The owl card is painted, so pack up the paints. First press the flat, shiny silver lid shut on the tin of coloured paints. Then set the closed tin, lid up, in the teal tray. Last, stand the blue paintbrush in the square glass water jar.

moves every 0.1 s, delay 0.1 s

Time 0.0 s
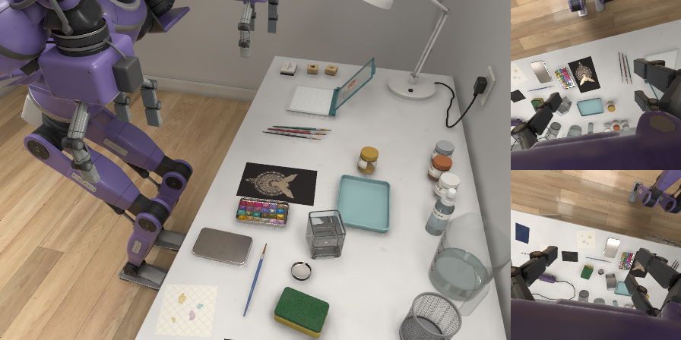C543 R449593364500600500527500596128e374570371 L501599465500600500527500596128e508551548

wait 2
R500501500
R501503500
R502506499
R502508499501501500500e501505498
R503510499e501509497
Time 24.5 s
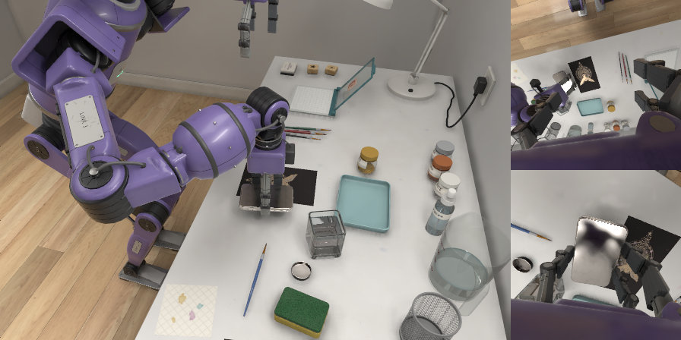C543 R507670414500600500508500600081e436621370 L501599465500600500527500596128e508551548

hold
R500500500
hold
R501499500500499500500
R507500501500495500500
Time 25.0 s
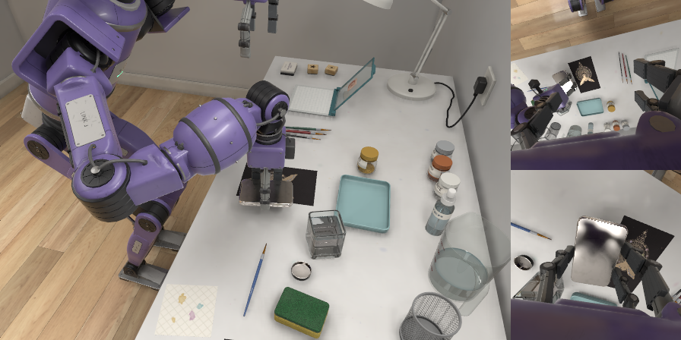C543 R507668415500600500508500600081e436621371 L501599465500600500527500596128e508551548

R515500503500491500500
R522501504500486500500
R527500505499483500500
R528500505499483499500
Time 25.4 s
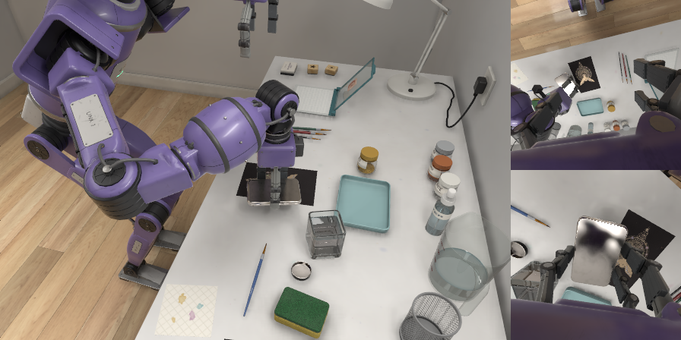C543 R513668416499600500495500600081e442622373 L501599465500600500527500596128e508551548

R528500506500482499500
R528500506500482499500
R528500505500483499500
R528499505500483499500
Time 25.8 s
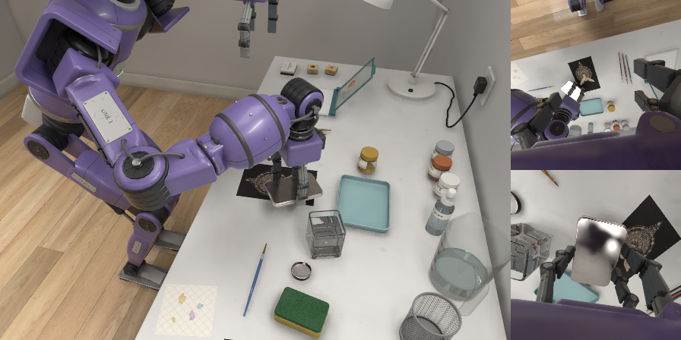C543 R525669418499600500468500595081e452623380 L501599465500600500527500596128e508551548

R528500505500482500500
R528500505500482500500
R528500504500482499500
R528500502499482499500
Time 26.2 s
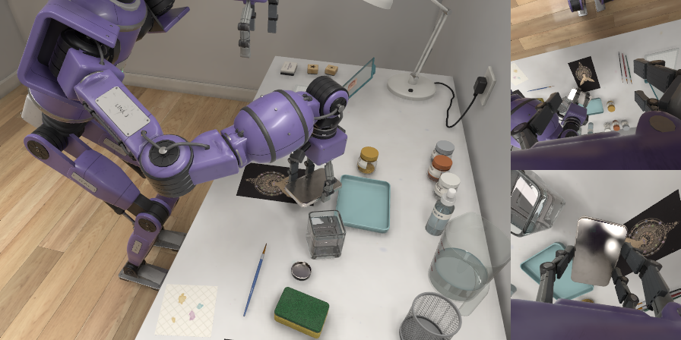C543 R538669420499600501443499582081e462622387 L501599465500600500527500596128e508551548

R528501501499482499500
R528502501500483499500
R528503500500483499500
R528503498500482499500
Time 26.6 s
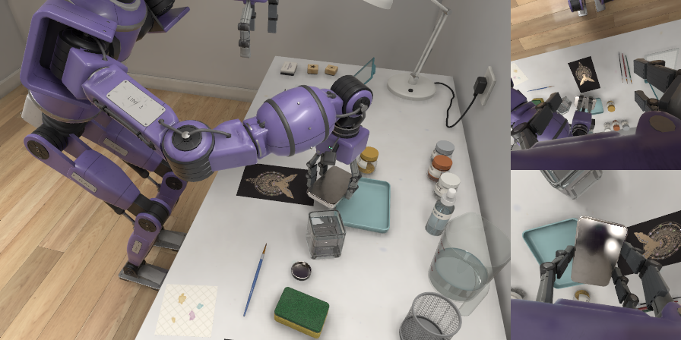C543 R550669421499600500423499564081e471620395 L501599465500600500527500596128e508551548

R528503498500482499500
R528503497500483499500
R526503497499484499500
R520503497499488499500
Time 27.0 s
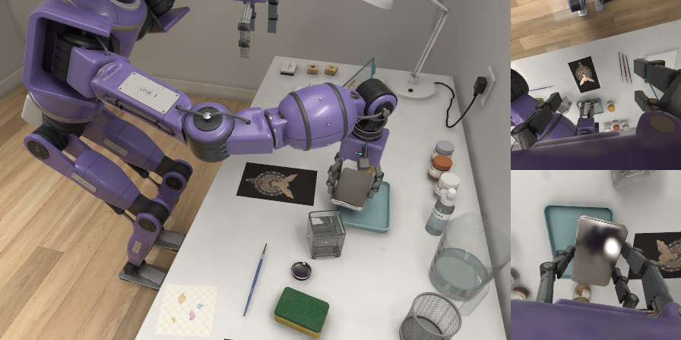C543 R563671420499600501409499541081e480616406 L501599465500600500527500596128e508551548

R513501498499492499500
R507500498500496499500
hold
hold
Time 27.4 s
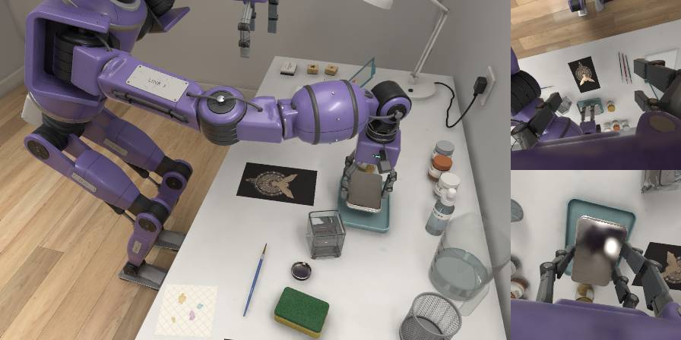C543 R569672419499600500404499528081e485614414 L501599465500600500527500596128e508551548

hold
R499508500
R499515500
R500517500
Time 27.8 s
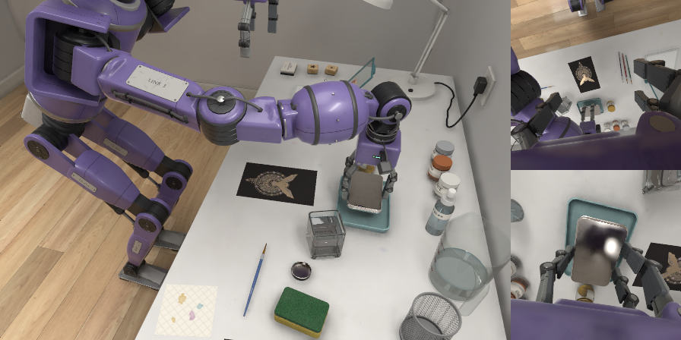C543 R569673418500600500404500528081e485614414 L501599465500600500527500596128e508551548

R500514500
R499512500
R500510500
R501505500
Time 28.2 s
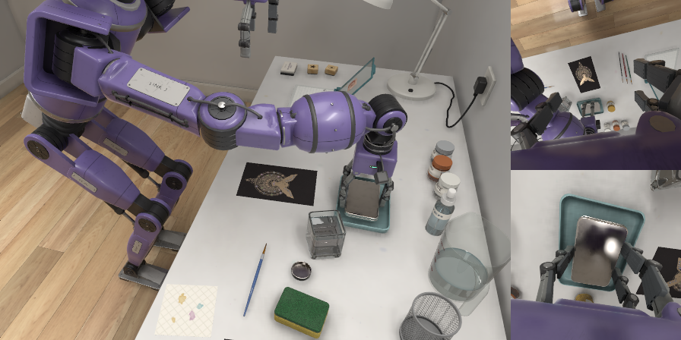C543 R569680418500600500404500528081e485618415 L501599465500600500527500596128e508552548

hold
hold
R500502500500500500510
hold
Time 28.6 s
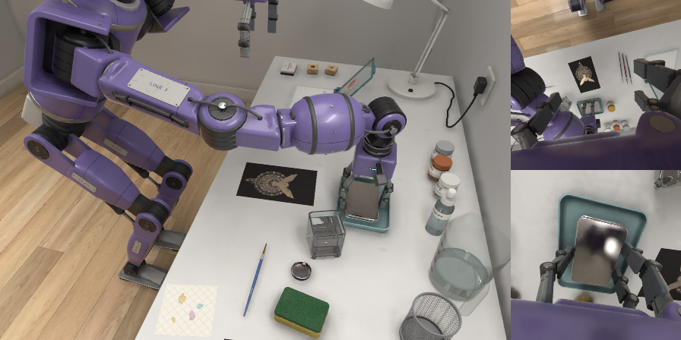C543 R569681418500600500404500528081e485618415 L501599465500600500527500596128e508552548

hold
hold
hold
hold
R500492500
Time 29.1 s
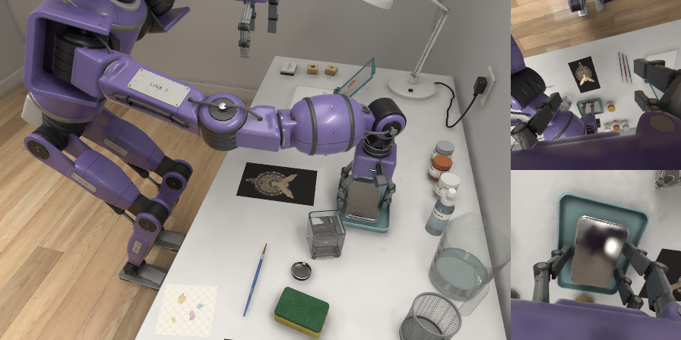C543 R569682418500600500404500528091e485618415 L501599465500600500527500596128e508552548

R500480500
R500473500e500485494
R500476500e500485496
R500484500500500500500
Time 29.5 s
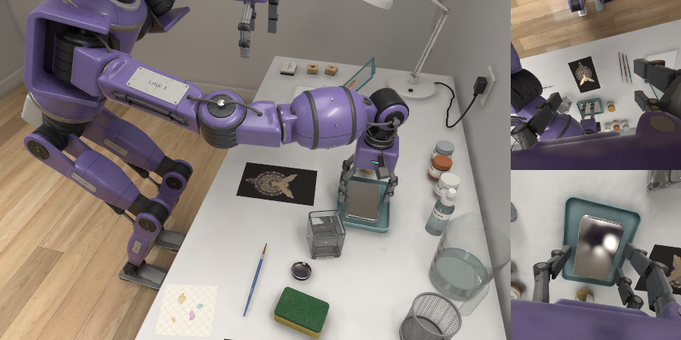C543 R569674418500600500404500528091e485615413 L501599465500600500527500596128e508552548

R500493500
hold
hold
hold
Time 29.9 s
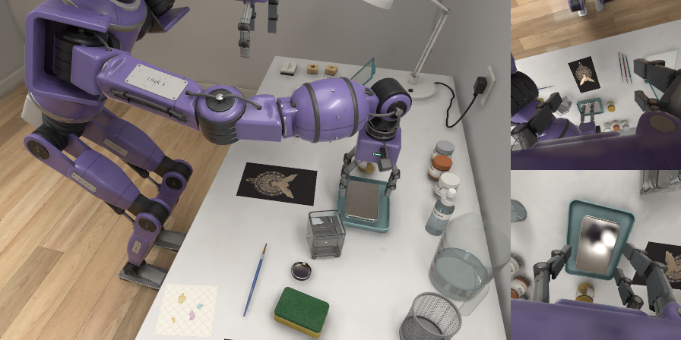C543 R569670418500600500404500528091e485612413 L501599465500600500527500596128e508552548

R489491496500500500460
R477481492500500500460
R467474485500500500460
R461472481
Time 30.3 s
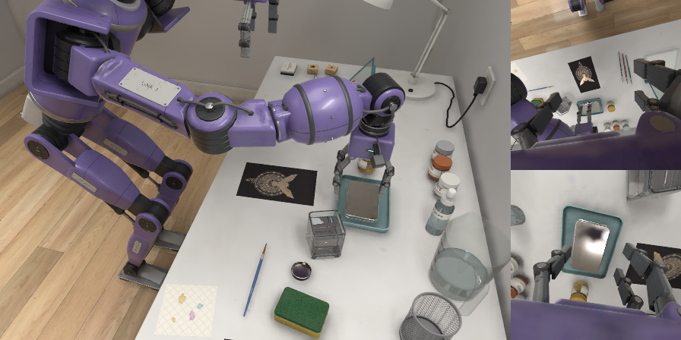C543 R562665416501600500404501528091e481613406 L501599465500600500527500596128e508552548

R458474477
R457478475501500501460
R457482471501500501460
R458487468501500501478
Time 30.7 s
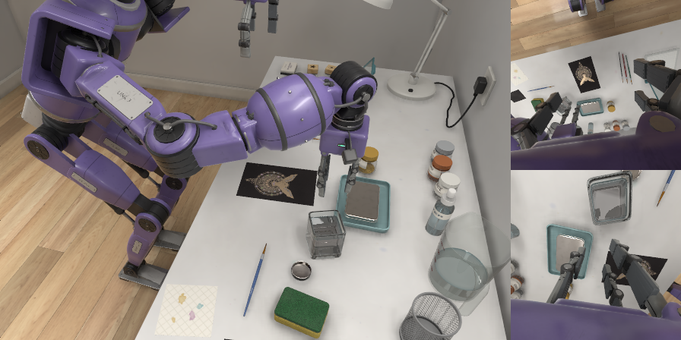C543 R544654406501600500404502528035e466611388 L501599465500600500527500596128e508552548

R459494465e461491470
R460500462
R462505460
R464510460
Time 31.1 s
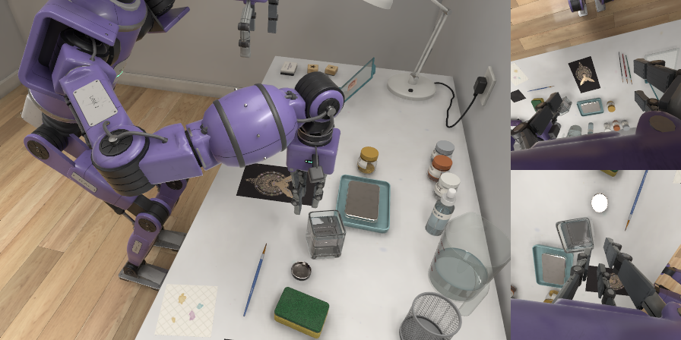C543 R526652391501600500404501528020e448608374 L501599465500600500527500596128e508552548

R467515461500500501500
R469519460
R470522460
R470524461
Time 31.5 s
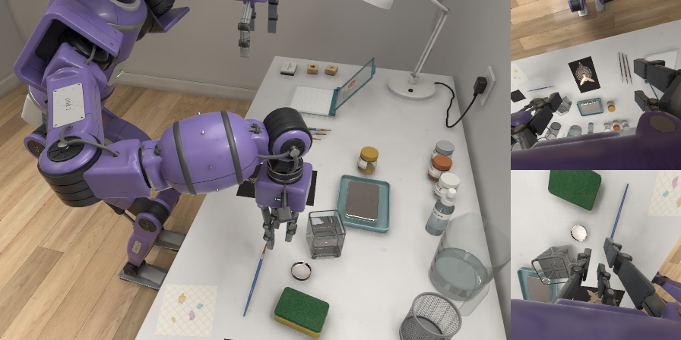C543 R512659373501600500404500528020e430606366 L501599465500600500527500596128e508552548

R471524463e470489493
R473523466
R478518474
R485512483
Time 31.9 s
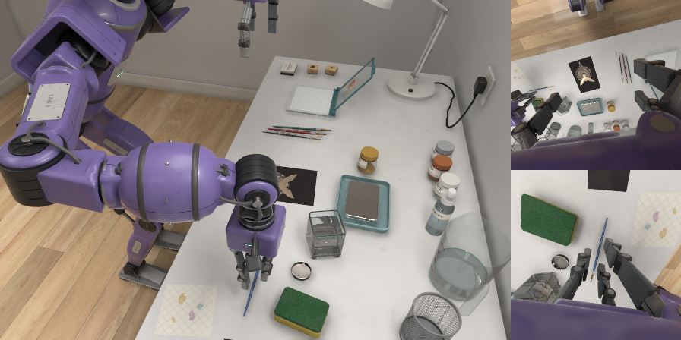C543 R499670358500600500404500528020e416602363 L501599465500600500527500596128e508552548

R493505492
R498501497
hold
hold
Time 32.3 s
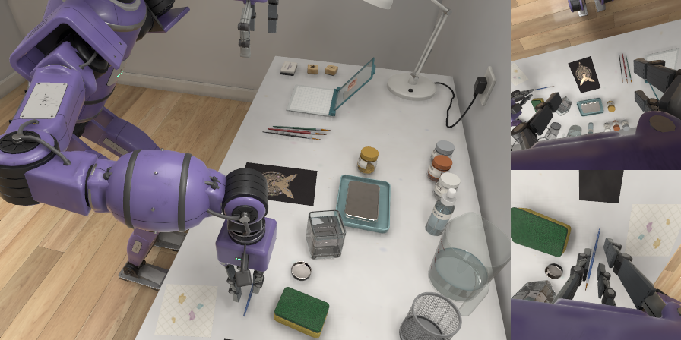C543 R497672355500600500404500528020e413601363 L501599465500600500527500596128e508552548

R500512501
R500523501
R500525500
R501518499
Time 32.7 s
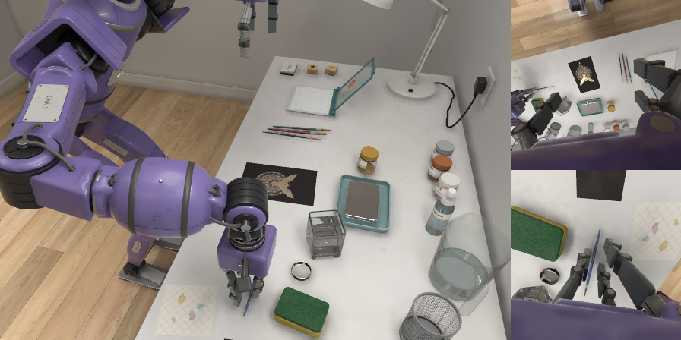C543 R497678355500600500404500528020e413603363 L501599465500600500527500596128e508552548

R500510500
hold
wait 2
R500502500500500500481
hold
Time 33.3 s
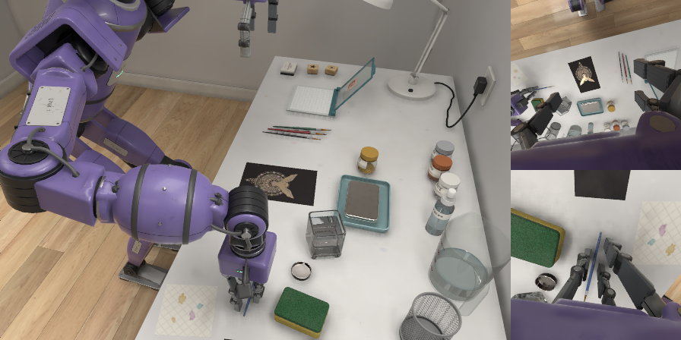C543 R497682355500600500404500528019e414605363 L501599465500600500527500596128e508552548

hold
hold
R500501500
hold
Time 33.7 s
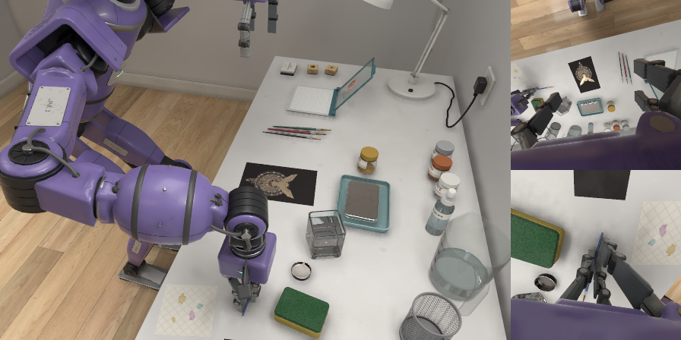C543 R497682355500600500404500528005e414605363 L501599465500600500527500596128e508552548

hold
hold
R502487500498499501500
R504473500495498501500
R508463501490497501500
